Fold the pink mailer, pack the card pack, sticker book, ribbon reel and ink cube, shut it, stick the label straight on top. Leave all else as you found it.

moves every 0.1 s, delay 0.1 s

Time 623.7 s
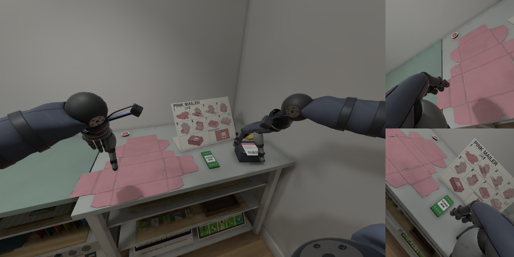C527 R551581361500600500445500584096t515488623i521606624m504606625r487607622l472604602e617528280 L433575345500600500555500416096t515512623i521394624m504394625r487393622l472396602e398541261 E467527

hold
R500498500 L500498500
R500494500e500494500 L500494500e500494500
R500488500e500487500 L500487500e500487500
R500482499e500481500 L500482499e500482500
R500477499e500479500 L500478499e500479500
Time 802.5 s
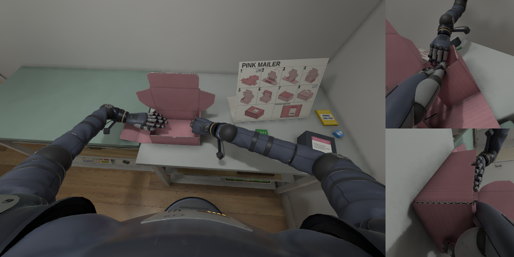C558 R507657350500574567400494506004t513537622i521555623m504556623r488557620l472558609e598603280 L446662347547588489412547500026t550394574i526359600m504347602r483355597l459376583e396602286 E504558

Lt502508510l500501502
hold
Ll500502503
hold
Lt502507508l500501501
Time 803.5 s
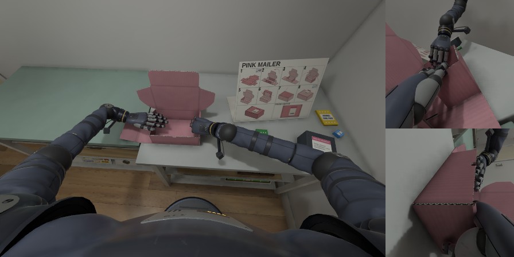C558 R507657350500575566400494507005t511535623i521555623m504556624r488557621l472558609e597603281 L446662347546588489412547500027t550395575i526359600m504347602r483355597l460377585e396602286 E504558

Rt505509498i500501500 Lt501505507
Rt505508499i500502501
R499518503m500501500 Lt501505507
Rt504508498 Lt501505507
Rt504508498i500501500m500501500
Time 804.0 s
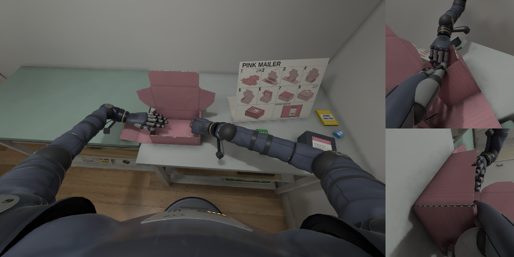C558 R507658350499577564400494506009t511533624i521557624m504558624r488557621l473558609e597602282 L446662347546588489412547500026t550395574i526359600m504347602r483355597l460377585e396602286 E504558

Lt501505507
Rt504508498i500501500
Li500501500
Rt504507498 Lt501505507
hold
Li501495494l500501500
hold
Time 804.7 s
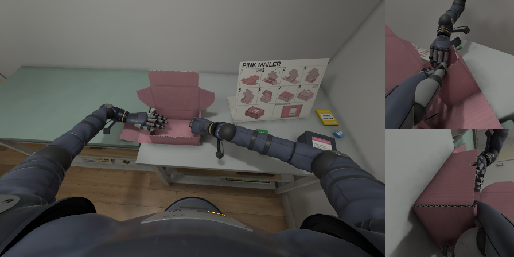C558 R506658350499577564400494506011t512532624i521558624m504558624r488557621l473558609e597602282 L446662347546588489412547500025t550394574i526362604m504347602r483355597l460377585e396602286 E504558

Lt500504507
Ll499501501
Ll499500500
Lt500505507i500497496
Ll500500501
Lt501506508l500500501
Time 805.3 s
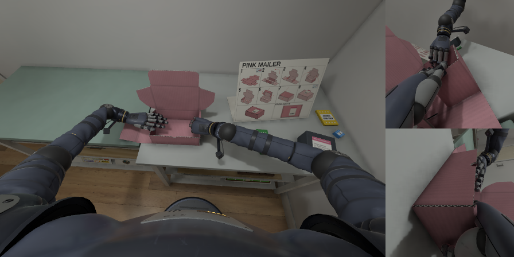C558 R506658350499577564400494506011t512532624i521558624m504558624r488557621l473558609e597602282 L446662347546588489412547500025t550394574i527360601m504347602r483355597l460378585e396602286 E504558

Lt502506508
Ll501500500
Lt501505508
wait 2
Lt499505508
Lt500506508l499501501
Lt501506508
Lt500505508
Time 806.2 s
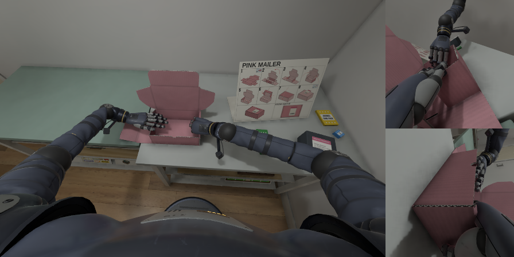C558 R506658350499577564400494506011t512532624i521558624m504558624r488557621l473558609e597602282 L446662347546588489412547500026t550394574i526360601m504347602r483355597l460377585e396602286 E504558

Lt499505508
hold
Lt499505508
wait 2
Lt499505509
Ll501500501
Lt500506509
Lt500506508
Ll500503503
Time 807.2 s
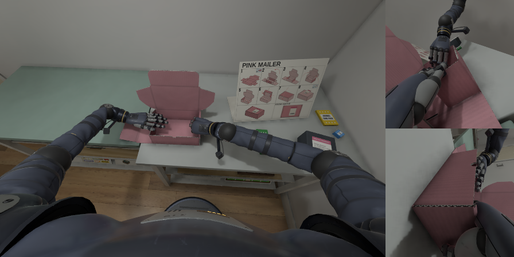C558 R506658350499577564400494506011t512532624i521558624m504558624r488557621l473558609e597602282 L446662347547588489412547500026t550394574i526359601m504347602r483355597l460377585e396602286 E504558

Lt503507508l500503503
Lt504507509
Lt503507509l500499499
Ll500498498
hold
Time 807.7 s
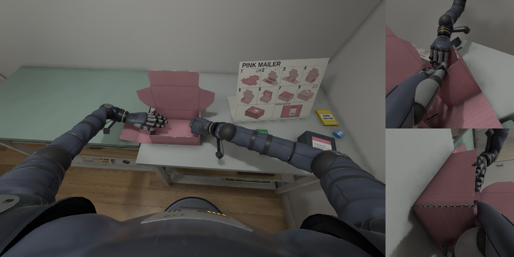C558 R506658350499577564400494506011t512532624i521558624m504558624r488557621l473558609e597602282 L446662347547588489412547500027t551395575i526359601m504347602r483355597l461378586e396602286 E504558

Lt501506508l500499498
hold
hold
Lt500506508l499500500
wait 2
Lt500505508
Ll500501501
Lt499504508
Ll500501501
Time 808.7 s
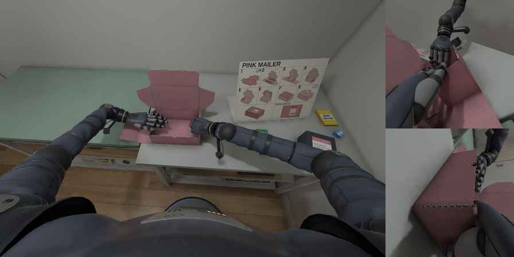C558 R506658350499577564400494506011t512532624i521558624m504558624r488557621l473558609e597602282 L446662347547588489412547500026t550395574i526359601m504347602r483355597l460377584e396602286 E504558

Lt500505508l500501502
Lt499506508
Lt502507509
Lt502507508l500501500
Lt504507508l500501501
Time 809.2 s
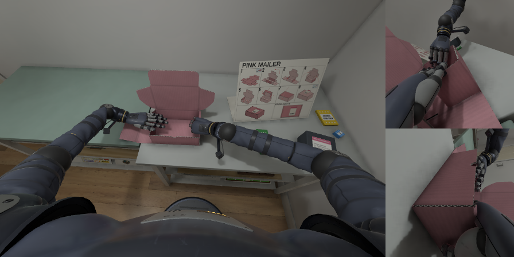C558 R506658350499577564400494506011t512532624i521558624m504558624r488557621l473558609e597602282 L446662347546588489412547500026t550394574i526359600m504347602r483355597l460377586e396602286 E504558

Lt502506508
Lt501506508
Ll499500500
Ll500500499
Lt500505508
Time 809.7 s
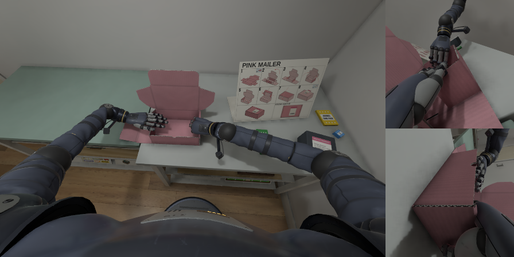C558 R506658350499577564400494506011t512532624i521558624m504558624r488557621l473558609e597602282 L446662347546588489412547500027t550395574i526359600m504347602r483355597l460377586e396602286 E504558

hold
Lt499505508
Ll500499500
Lt499505508
Ll500501502
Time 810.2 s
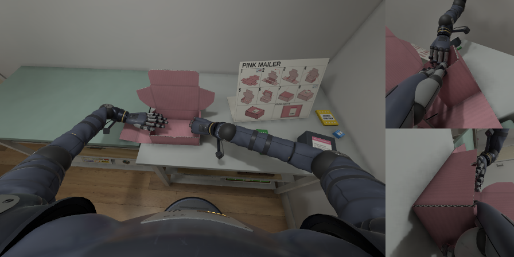C558 R506658350499577564400494506011t512532624i521558624m504558624r488557621l473558609e597602282 L446662347547588489412547500026t550394574i526359600m504347602r483355597l460376584e396602286 E504558

Lt499504508l500501501
hold
R501514503t505516495i500496499m500498499r500499500 Lt500505507
R501509503504499499500t506527490i499490497m500495498r500497499 Lt499506508l500501501
R500504503t507532486i499488495m500494497r500496499l500499500 Lt501506508i500501500
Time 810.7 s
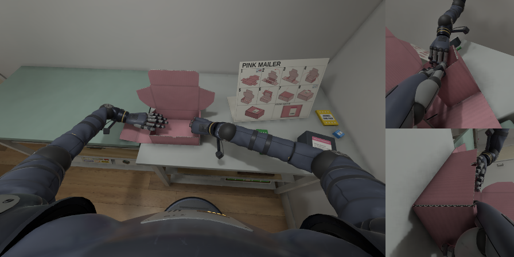C558 R507657350500577564400494506008t512534624i521556623m504557624r488557621l473558609e597602282 L446662346546588489412547501025t549393573i526359600m504347602r483355597l460377584e396602285 E504558

R499500503 Lt502506509l500501502
R498499503t506532485i500489495m500495498 Lt501506509
R498499503m500494498r501496498l500499500 Li501495494l500501501
R498499502t504531485 Lt501507509
R498498502 Lt501507509
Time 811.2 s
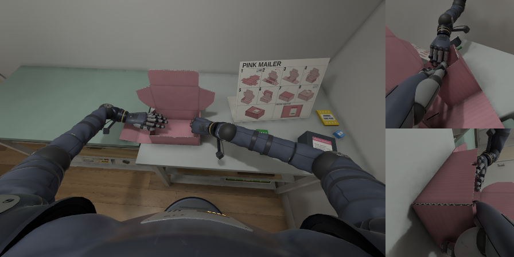C558 R507657349501576565400496506004t514536624i521554623m504555624r488556621l473557609e598602280 L446662346547588490412547500026t551395574i526361602m504347602r483355597l460378587e396601284 E504558

R498498503l500499500 Lt502507509i500496495
R499498503 Lt501506509
R499498502i499490496l500498499 Lt500506508
L499519496500501503500
Rt503532485 Lt498505508l500498496
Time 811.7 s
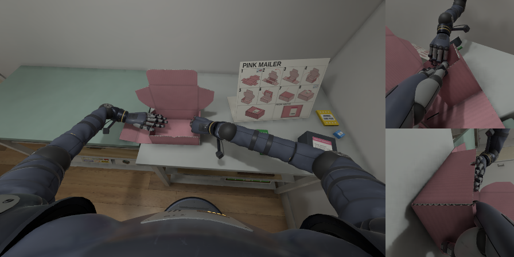C558 R507655349501576566400496507004t514535624i521554623m504555624r488556621l473557609e598602280 L446662346547588489412547500027t552395574i526359601m504347602r483355597l461380588e396601284 E504558

Rl501499500 Lt497504508l500498496
Ll500497495
Lt496504508l499497495
Ll499498495
Ll499498495
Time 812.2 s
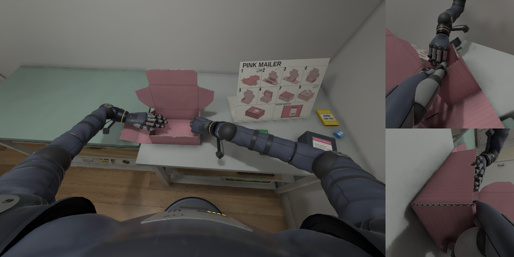C558 R507655349501575566400496507004t514535624i521554623m504555624r488556621l473557609e598602281 L446662346547588489412547501026t551395574i526359600m504347602r483355597l461378586e396601285 E504558

Rt502532485r500497499 Ll500497494
Ll500497494
Ll500500499
R499504502t501528487i499492496 Lt498505508l499501501
R499509502502498501500t501526489i499493497m501496498 Ll499501503
